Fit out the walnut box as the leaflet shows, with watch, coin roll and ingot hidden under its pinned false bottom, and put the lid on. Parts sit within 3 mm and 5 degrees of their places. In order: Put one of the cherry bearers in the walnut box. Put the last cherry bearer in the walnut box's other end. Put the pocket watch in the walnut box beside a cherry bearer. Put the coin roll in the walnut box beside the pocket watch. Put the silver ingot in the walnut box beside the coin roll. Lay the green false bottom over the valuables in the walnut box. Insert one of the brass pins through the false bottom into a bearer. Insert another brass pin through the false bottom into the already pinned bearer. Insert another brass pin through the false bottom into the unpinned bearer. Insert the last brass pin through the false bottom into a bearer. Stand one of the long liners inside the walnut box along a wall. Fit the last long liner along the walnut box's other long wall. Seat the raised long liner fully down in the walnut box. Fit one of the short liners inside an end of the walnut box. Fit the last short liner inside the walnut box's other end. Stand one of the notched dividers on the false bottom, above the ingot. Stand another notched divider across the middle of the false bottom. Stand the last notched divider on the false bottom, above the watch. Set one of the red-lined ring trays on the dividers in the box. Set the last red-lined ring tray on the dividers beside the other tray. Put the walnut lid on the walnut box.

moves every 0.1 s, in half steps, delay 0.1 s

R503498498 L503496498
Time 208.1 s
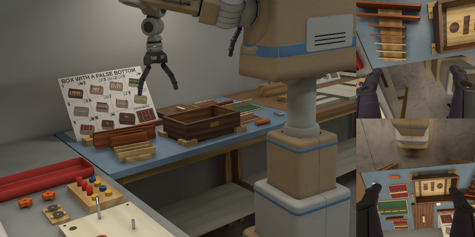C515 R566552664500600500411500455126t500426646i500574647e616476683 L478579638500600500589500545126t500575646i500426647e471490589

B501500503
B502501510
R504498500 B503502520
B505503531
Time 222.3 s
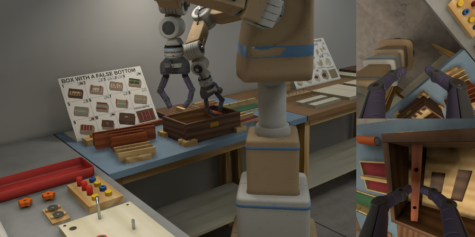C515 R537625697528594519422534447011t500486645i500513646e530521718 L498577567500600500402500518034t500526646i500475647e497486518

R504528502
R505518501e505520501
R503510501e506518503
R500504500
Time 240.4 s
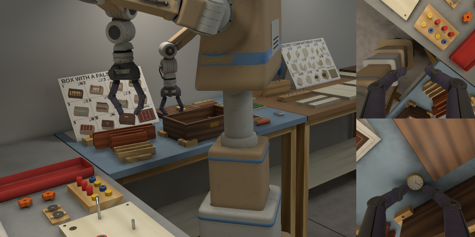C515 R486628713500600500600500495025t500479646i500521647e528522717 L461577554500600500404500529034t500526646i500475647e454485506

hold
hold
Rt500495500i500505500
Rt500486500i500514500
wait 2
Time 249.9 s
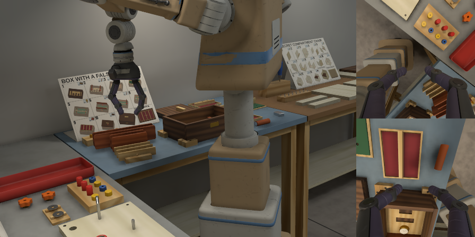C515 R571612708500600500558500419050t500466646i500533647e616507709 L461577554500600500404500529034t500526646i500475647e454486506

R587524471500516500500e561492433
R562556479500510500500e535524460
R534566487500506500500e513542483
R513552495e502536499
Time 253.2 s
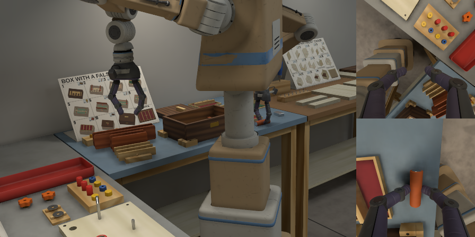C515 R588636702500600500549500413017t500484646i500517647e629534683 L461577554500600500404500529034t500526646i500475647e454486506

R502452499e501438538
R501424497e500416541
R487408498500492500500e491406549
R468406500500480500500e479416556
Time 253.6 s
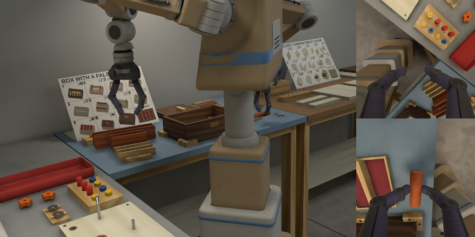C515 R587621703500600501551501414017t500484646i500517647e629517692 L461577554500600500404500529034t500526646i500475647e454486507

R443424500498464501500
R420456504500448500500
R403478504500436500500
R395488498500432500500
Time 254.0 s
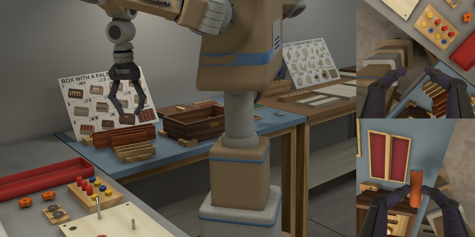C515 R573611703500600501575501433017t500484646i500517647e621511704 L461577554500600500404500529034t500526646i500475647e454486506

R399492489500434500500
R400494481500430500500
R404494472500432500500
R407492466500434500500
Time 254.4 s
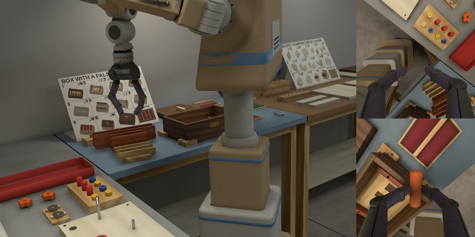C515 R548610700500600500599500486017t500484646i500517647e586513726 L461577554500600500404500529034t500526646i500475647e454486506

R406492460498432501500
R408494451498432501500
R415506447501436502500
R424526447501442502500
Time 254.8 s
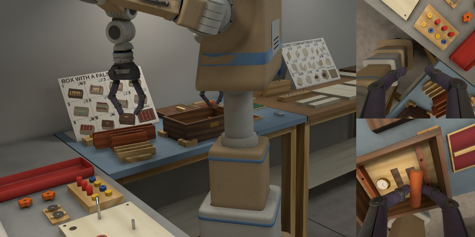C515 R528611691500600500594500535017t500484646i500517647e555515728 L461577554500600500404500529034t500526646i500475647e454486506

R443550457500454500500
R469572474498474501500e442540475
R490572490499490503500
R500552500
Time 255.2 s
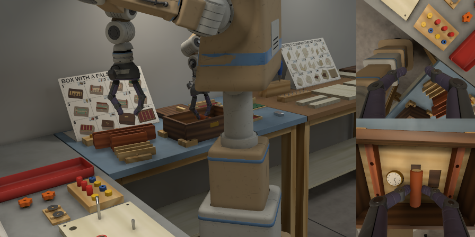C515 R519625685501600500583499556017t500484646i500517647e540523723 L461577554500600500404500529034t500526646i500475647e455486506

R503528501
hold
hold
hold
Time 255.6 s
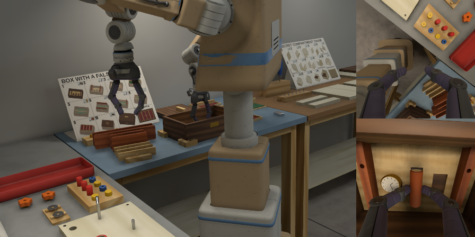C515 R519629685500600500583500556017t500484646i500517647e540526722 L461577554500600500404500529034t500526646i500475647e455486506

R503502498
R504508500
R503508498
R502504499
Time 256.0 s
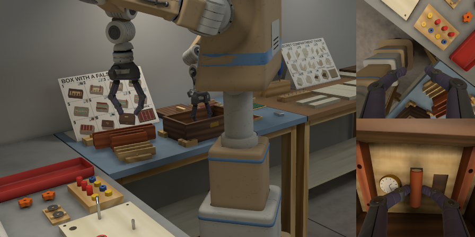C515 R519631685500600500583500556017t500484646i500517647e540527722 L461577554500600500404500529034t500526646i500475647e455486506

R502504499
R502504499
hold
hold
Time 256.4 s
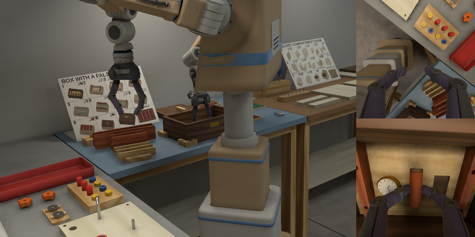C515 R519633685500600500583500556016t500484646i500517646e540528722 L461577554500600500404500529034t500526646i500475647e455486506

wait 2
R502498499t500510496i500485494
Rt500501500i500499500
Rt500498500i500502500
Rt500496500i500504500
Rt500494500i500506500
Rt500494500i500506500
Rt500495500i500506500
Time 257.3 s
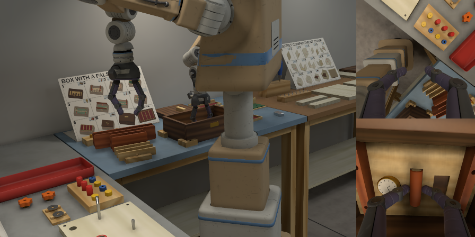C515 R519633685500600500583500556026t500478646i500521646e540528722 L461577554500600500404500529034t500526646i500475647e455486506

Rt500496500
R501492497t500498500i500503500
R501482497t500499500i500501500
R502468499t500505499i500493499
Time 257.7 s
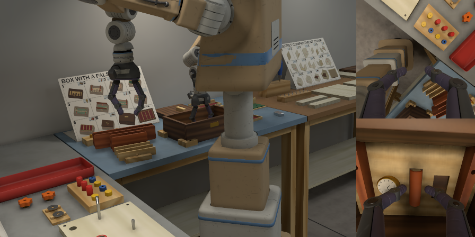C515 R519632685500600500583500556035t500474646i500526646e541527722 L461577554500600500404500529034t500526646i500475647e455486506

R502452499t500511497i500485496
R503432498500502500500t500500501i500500501
R504410500t500497501i500504501
R520406514502512499500i500507502
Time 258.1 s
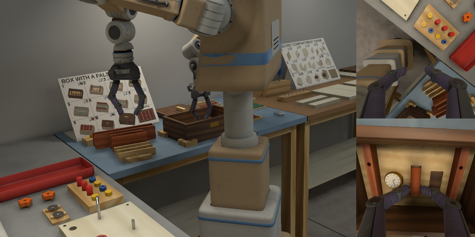C515 R520620685499600500583501555024t500479645i500519646e543519725 L461577554500600500404500529034t500526646i500475647e455486506

R541422536501526497500
R564454556501538497500
R579490566499546498500
R585514569500550500500
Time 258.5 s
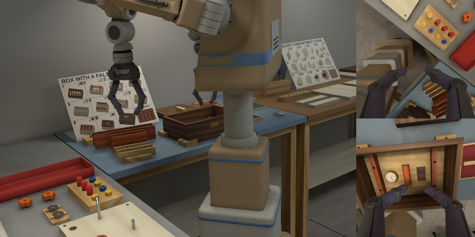C515 R530606694499600500593500536030t500476646i500523646e566513729 L461577554500600500404500529034t500526646i500475647e455486506

R587522568502552499500
R587522563502552499500
R588522558500550500500
R593522558500550500500e603496455
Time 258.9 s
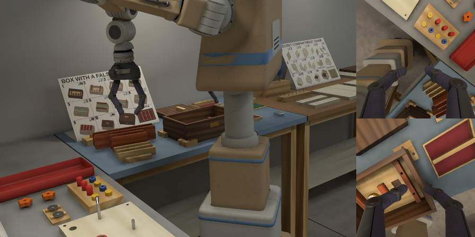C515 R548612709500600500600500497031t500476646i500523647e594512723 L461577554500600500404500529034t500526646i500475647e455486506

R592520553502550499500e590498456
R594522548502550499500e578496455
R600522546502552499500
R600522542503552501500
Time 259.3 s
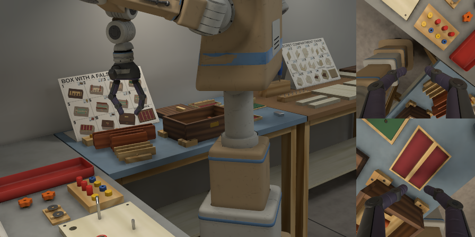C515 R566616719500600500594500465031t500476646i500523647e608512716 L461577554500600500404500529034t500526646i500475647e454486506

R601522539503552501500
R601522537500550500500e540508461
R601520532500548500500
R601520528502550499500
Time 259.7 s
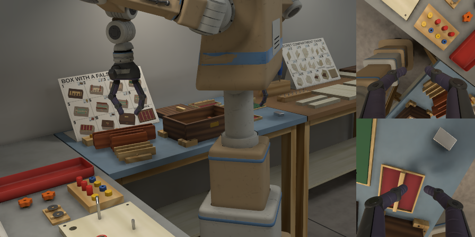C515 R588622728500600500573500432031t500476646i500523647e619512707 L461577554500600500404500529034t500526646i500475647e454486506

R602520525502548499500
R588518521502542499500
R561510514503530501500
R535504505502516499500
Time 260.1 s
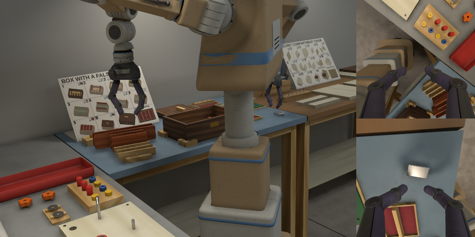C515 R609627734500600499545500411031t500476646i500523647e623514702 L461577554500600500404500529034t500526646i500475647e454486506

R514500501
hold
hold
hold
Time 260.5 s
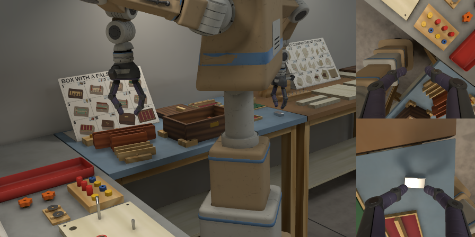C515 R614628735500600500538500408031t500476646i500523647e623515701 L461577554500600500404500529034t500526646i500475647e454486506

Rt500488500i500512500
Rt500485500i500515500
Ri500512500
hold
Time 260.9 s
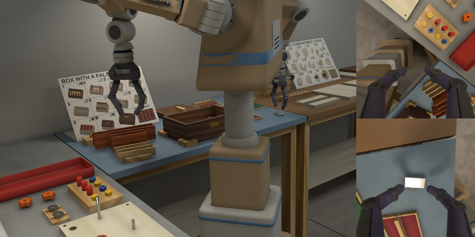C515 R614628735500600500538500408053t500464646i500534647e623515701 L461577554500600500404500529034t500526646i500475647e454486506

hold
hold
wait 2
R501502497
R499510498
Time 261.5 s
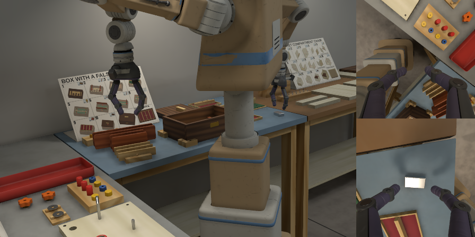C515 R614628735500600500538500408059t500462646i500538647e623515701 L461577554500600500404500529034t500526646i500475647e454486506

R500520500e496524500
R502526499500502500500
R502526496
R501520497
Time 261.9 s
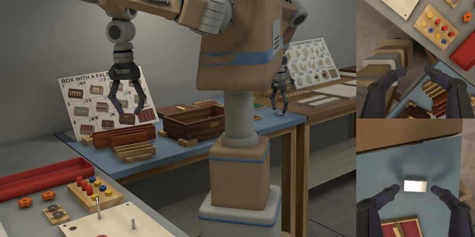C515 R614634736500600500538500407059t500462646i500538647e622521702 L461577554500600500404500529034t500526646i500475647e454486506

R501514497
hold
hold
hold
Rt500505500i500495500
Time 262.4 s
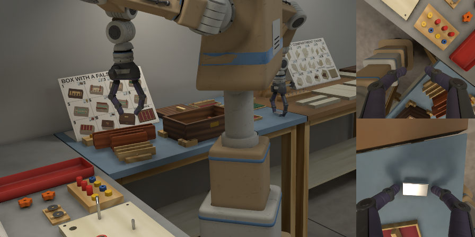C515 R614636736500600500538500407059t500462646i500538647e621522702 L461577554500600500404500529034t500526646i500475647e454486506

hold
Rt500505500i500495500
Rt500505500i500495500
Rt500505500i500495500
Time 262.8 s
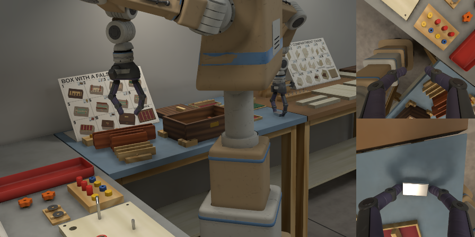C515 R614636736500600500538500407049t500467646i500532647e621522702 L461577554500600500404500529034t500526646i500475647e454486506

Rt500499500i500495500
Rt500504499i500493498
Rt500513497i500482495
Rt500521494i500473491
Rt500521494i500472490
R501488497t500521494i500471490
R501476497i500470490e508486493
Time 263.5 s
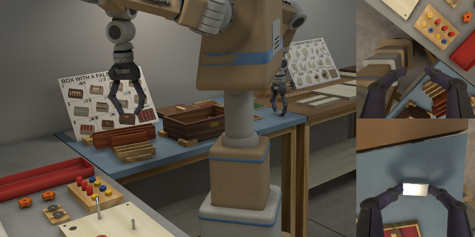C515 R614636736500600500538500407044t500469646i500530646e621522702 L461577554500600500404500529034t500526646i500475647e454486506

R485464490500498500500e511478491
R458456475e513474490
R435456463500496500500
R419460454501494502500
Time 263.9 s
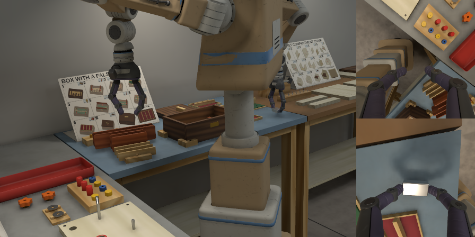C515 R607629733500600500539500408044t500469646i500530646e624517700 L461577554500600500404500529034t500526646i500475647e454486506

R412466451501494502500
R412470451498494501500
R409470450498492501500e478500526
R410470452498492501500e471510530
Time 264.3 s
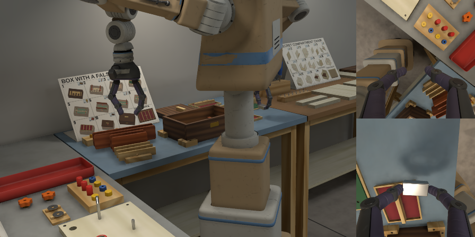C515 R591623724500600501543501410044t500469646i500530646e623515701 L461577554500600500404500529034t500526646i500475647e454486506

R409470450498494501500
R411470449498494501500
R412470451500494500500
R411468454500494500500e409486570
